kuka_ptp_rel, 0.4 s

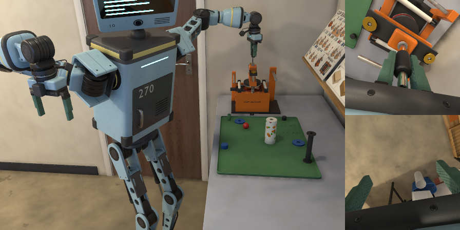R joints 71 138 -40 128 -54 98 -102, 126 -498 1233, 0 1 -100, 97 26 0, 110. L joints 45 114 -50 70 113 -85 10, 194 774 1132, 0 1 -100, -74 68 0, 23. Torso joints 506. Base. Camera 1004 -939 1627, -59 68 -43, 77 63 -7

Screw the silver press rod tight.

R: PTP_REL {A1 0.00, A2 -0.02, A3 -0.10, A4 -0.04, A5 -0.06, A6 -0.01, A7 -0.06}
L: PTP_REL {A1 6.00, A2 -1.58, A3 -1.38, A4 0.49, A5 -3.96, A6 -2.42, A7 -49.34}
L: GRIP(12.2)
